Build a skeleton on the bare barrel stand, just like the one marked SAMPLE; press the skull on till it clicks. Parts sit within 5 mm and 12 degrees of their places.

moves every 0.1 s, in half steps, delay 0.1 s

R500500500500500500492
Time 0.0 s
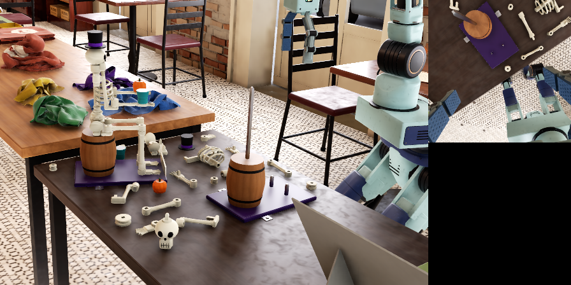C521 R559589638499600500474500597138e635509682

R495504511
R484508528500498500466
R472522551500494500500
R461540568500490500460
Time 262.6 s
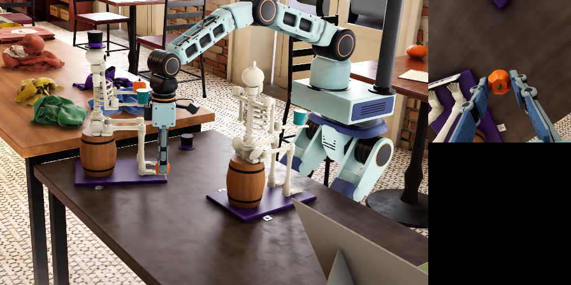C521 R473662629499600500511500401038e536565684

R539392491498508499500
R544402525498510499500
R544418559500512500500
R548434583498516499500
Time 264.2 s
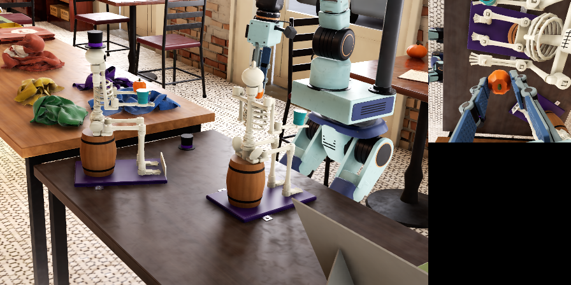C521 R537613646491600496451492413038e589510716

R522520491
R511514497499500497500
hold
R500500500
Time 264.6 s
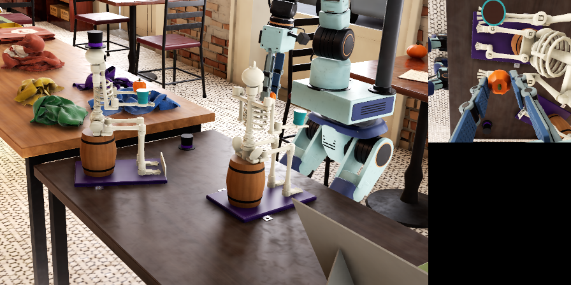C521 R544616643491599496448492415038e590510716

hold
hold
hold
R502506514
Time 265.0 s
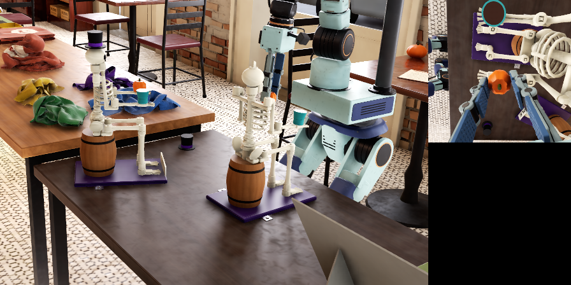C521 R544616643491600496448492415038e590510716

R504514527499500502500
R503518524
R501518512
R499516502
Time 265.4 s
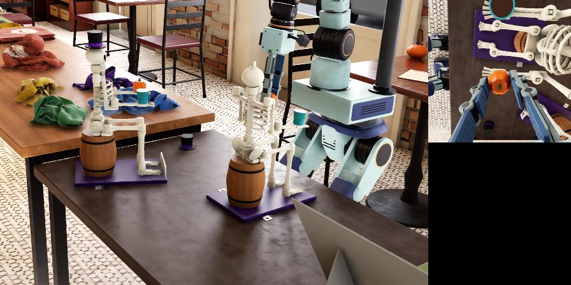C521 R545619648490599495448491415038e592510718

R500512500
R500510500
R499510497
R497510496
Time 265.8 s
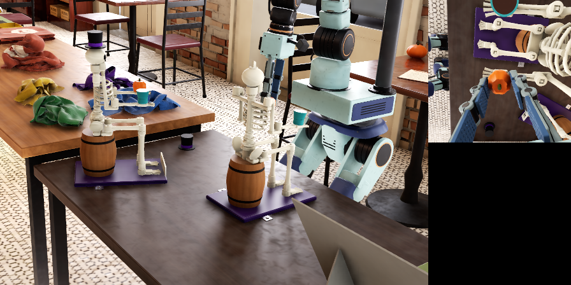C521 R545622648490599495448491415038e591510717

R496510498
hold
hold
R500502500
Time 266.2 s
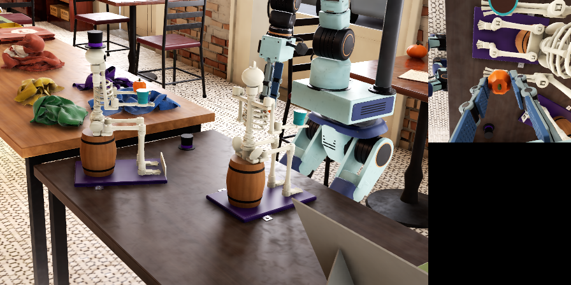C521 R544623647490599495448491415038e590510716

hold
hold
hold
R500502500500506500500
R498504499498514499500
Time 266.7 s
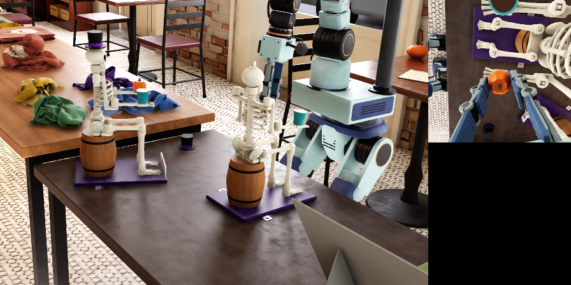C521 R544624647490599495447491415038e590510716

R498504499498516499500
R500502500499516497500
R500500500499518497500
R500500500498518499500
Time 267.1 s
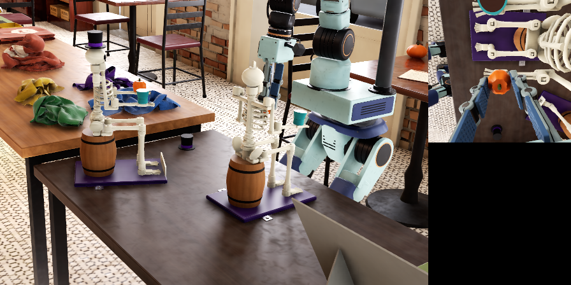C521 R544624647491599495438491422038e590510716

R500500500498516499500
R500500500500516500500
R497502501500516500500
R500502500498516499500
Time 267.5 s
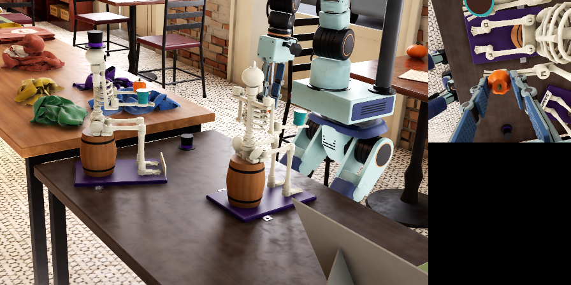C521 R544624647491599496428490431038e590510715

R500500500499516497500
R500500500499516497500
R500502500498516499500
R499500502498518499500
